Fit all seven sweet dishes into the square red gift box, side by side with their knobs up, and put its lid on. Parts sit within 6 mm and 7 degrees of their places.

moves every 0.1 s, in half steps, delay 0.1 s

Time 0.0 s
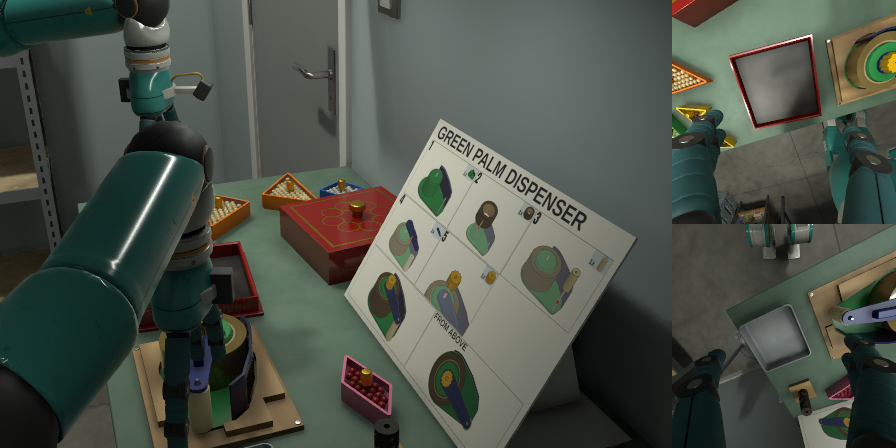C525 R462619407500600501504499600126t500425646i512574647m488574647e447574335 L435604513500600499497499400126t500575645i512426647m488426647e365562534

hold
B498502501
B495507504
B490515508
B484522512
B480527515
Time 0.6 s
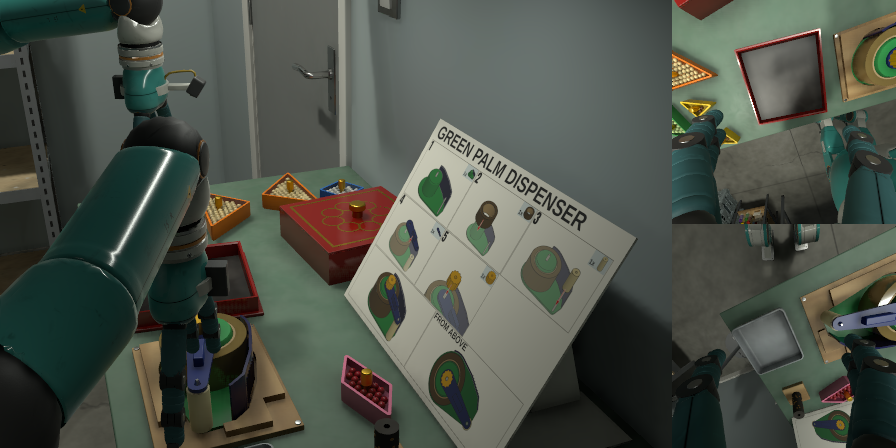C525 R459620415500600501501499600126t500425646i512574647m488574647e445574342 L429604520500600500499500400126t500575645i512426647m488426647e358562540

B477530516
B476532517
B476532518
B477530517
B480527515
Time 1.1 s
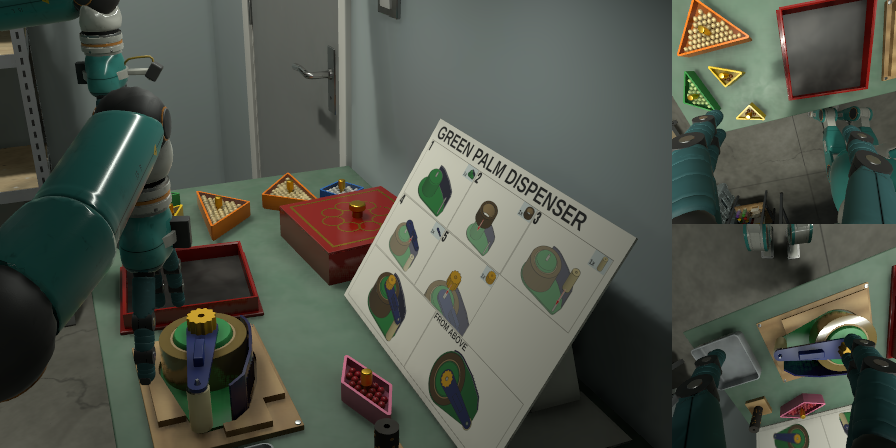C525 R445619439500600500495500600126t500425646i512574647m488574647e437574366 L409604543500600499506499400126t500575645i512426647m488426647e337562557

B484522512
B488516509
B493508505
hold
hold
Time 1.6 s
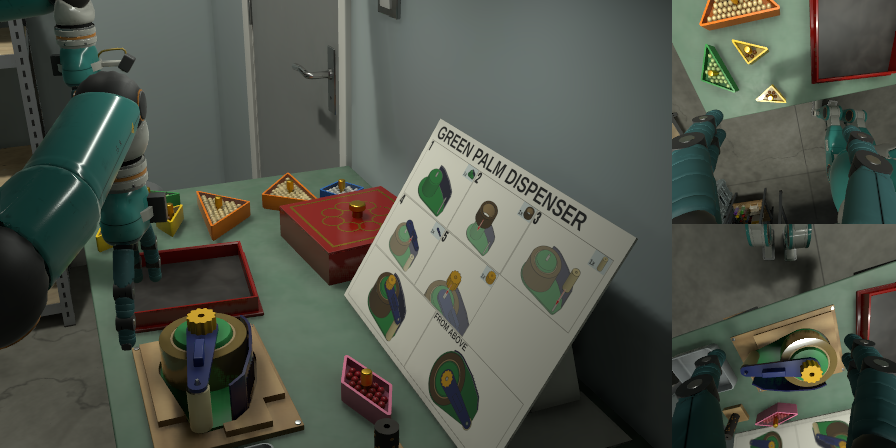C525 R439619450500600500492500600126t500425646i512574647m488574647e432574376 L399604552500600499508499400126t500575645i512426647m488426647e327562564

hold
hold
hold
hold
hold
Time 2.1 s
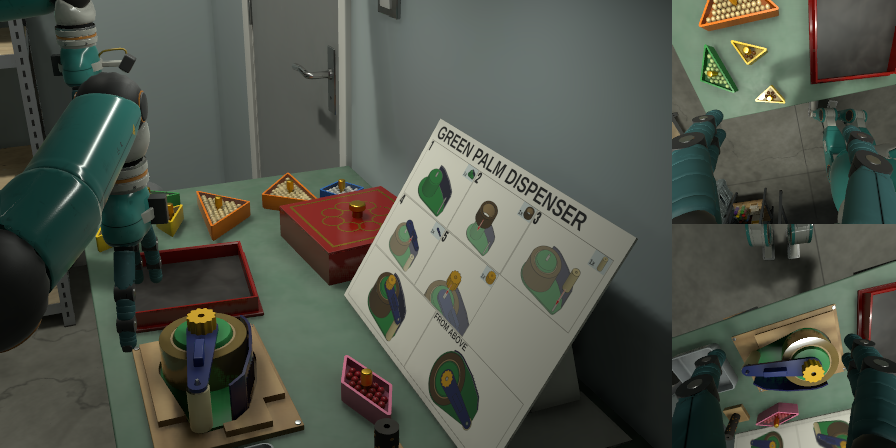C525 R439619449500600501492499600126t500425646i512574647m488574647e433574376 L400604551500600499508499400126t500575645i512426647m488426647e328562564

L500512507502502501500t500497500i500503500m500503500
L497528517504506500500t500488500i500512500m500512500
L495548523506508499500t500488500i500512500m500512500
L496564526507510500500t500490500i500511500m500511500
L495578523507510500500t500493500i500511500m500511500e491520511
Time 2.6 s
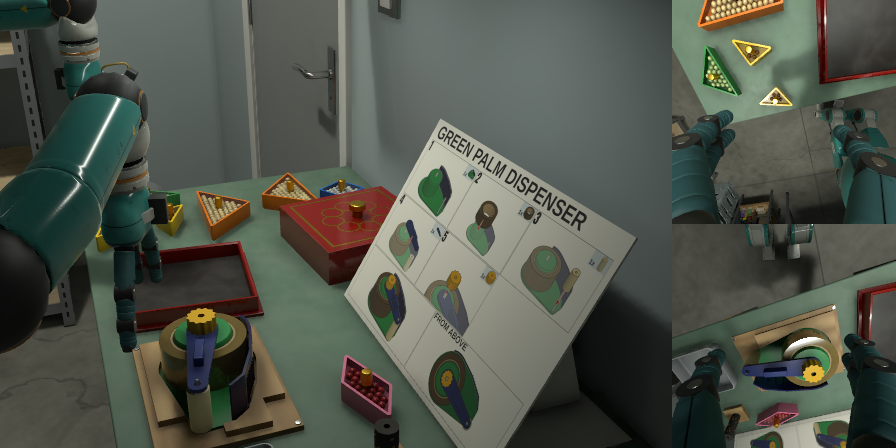C525 R439619449500600501492499600126t500425646i512574647m488574647e432574376 L399614556500600503503503400106t500562646i512439647m488439647e325563564

L495584518506508502500t500494500i500511500m500511500e494522513
L500576512504508500500t500495500i500511500m500511500
L498562506504506500500t500494500i500511500m500511500
L499544502t500493500i500511500m500511500
L499530502t500492500i500511500m500511500
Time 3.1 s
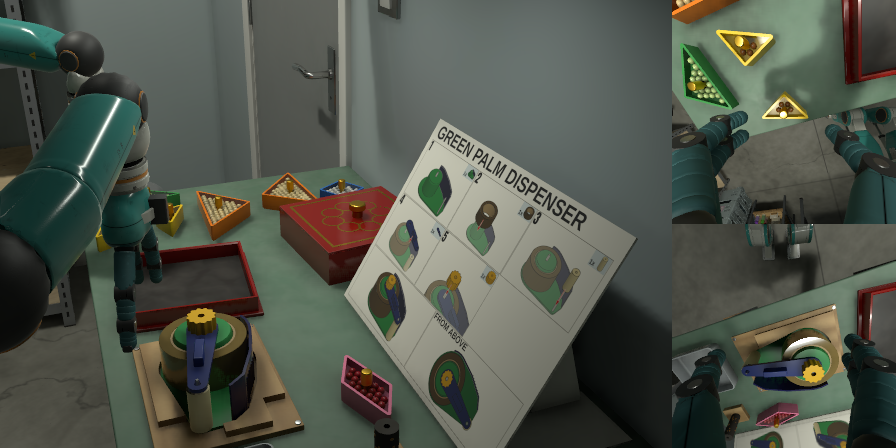C525 R439619449500600501492499600126t500425646i512574647m488574647e432574376 L398632559500600507497507400080t500553646i512456647m488456647e325566566

L500514500501500498500t500491500i500512500m500512500
L500504500t500491500i500512500m500512500
Lt500491500i500512500m500512500
Lt500491500i500507500m500507500
Lt500489500i500506500m500506500
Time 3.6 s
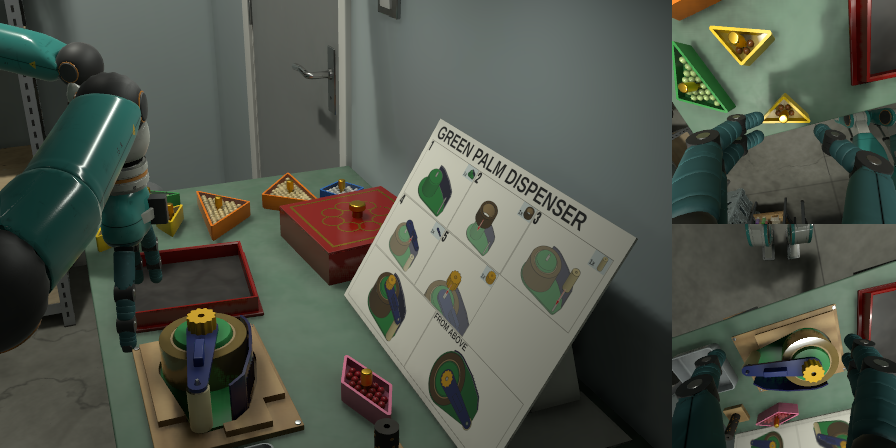C525 R439619449500600501492499600126t500425646i512574647m488574647e432574376 L398634559500600508497508400052t500541646i512471647m488471647e325566566

Lt500488500i500505500m500505500
Li500501500m500501500
Lt500492498i500508498m500508498
L500502500t500497500i500503500m500503500
L500516500t500494500i500505500m500505500
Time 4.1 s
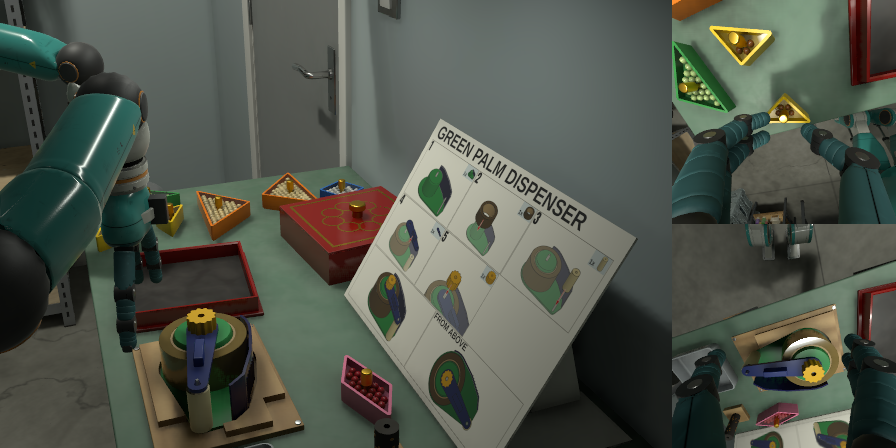C525 R439619449500600501492499600126t500425646i512574647m488574647e432574376 L398634559500600508497508400029t500526645i512480646m488480646e325566566

L499532502i500504500m500504500
L499536502t500494500i500505500m500505500
L500532500t500494500i500505500m500505500
L498522499t500494500i500505500m500505500
L500512500t500494500i500505500m500505500
